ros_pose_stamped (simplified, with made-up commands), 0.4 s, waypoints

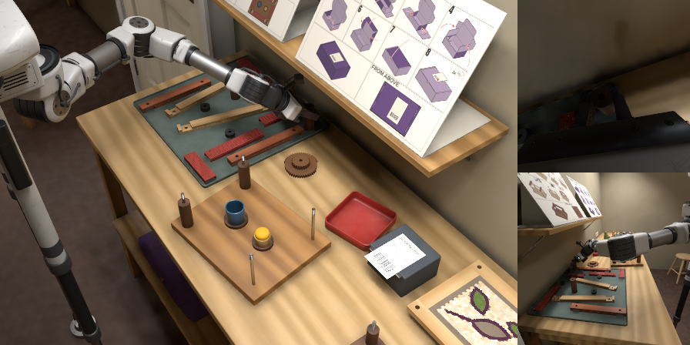R 905 -162 862, 76 -10 -64, -14 -99 0, 29. Base. Camera 49 -1279 2018, 37 61 -70, 83 -55 -4
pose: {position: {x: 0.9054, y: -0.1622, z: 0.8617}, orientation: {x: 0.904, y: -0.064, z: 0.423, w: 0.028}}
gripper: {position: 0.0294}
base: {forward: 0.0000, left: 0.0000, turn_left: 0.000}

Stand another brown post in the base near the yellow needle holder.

pose: {position: {x: 0.9054, y: -0.1622, z: 0.8760}, orientation: {x: 0.904, y: -0.068, z: 0.422, w: 0.030}}
gripper: {position: 0.0223}
base: {forward: -0.0006, left: 0.0000, turn_left: 0.000}
